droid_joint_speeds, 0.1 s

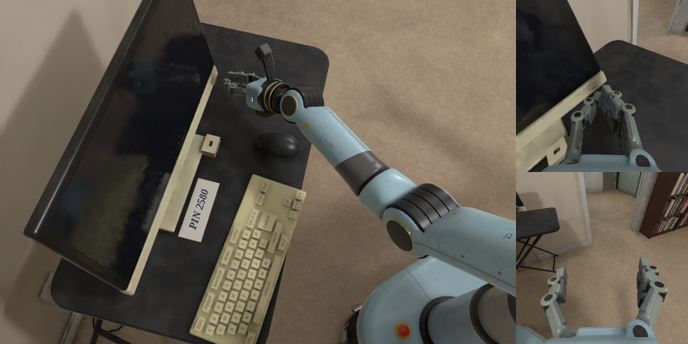R joints -28 63 105 -38 7 -90, 458 -418 159, 86 35 -38, 38 -92 2, 104. L joints 37 2 46 -30 -25 -164, 751 318 79, 83 25 -50, 10 -95 -30, 0. Torso joints 452. Camera 198 608 922, 35 -25 -90, -52 -86 3

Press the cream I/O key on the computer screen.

[0.01, -0.01, 0.00, -0.07, 0.01, 0.06, 0.00, 0.10, 0.02, -0.19, 0.08, 0.09, 0.02, 1.00, 0.000]
